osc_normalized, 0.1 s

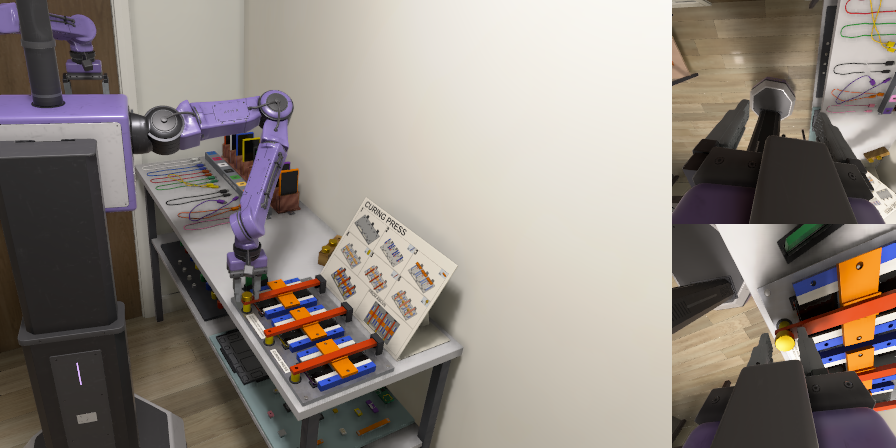R -136 -419 53, 0 0 -100, 4 -100 0, 38. L 515 -45 374, 0 0 -100, 0 -100 0, 94. Base. Camera -1299 -196 923, 82 -32 -48, -32 -94 9

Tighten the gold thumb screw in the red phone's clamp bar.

[0.000, 0.000, 0.000, 0.000, 0.000, 0.297, 0.19, 0.000, 0.000, 0.000, 0.000, 0.000, 0.000, -1.00, 0.000, 0.000, 0.000]
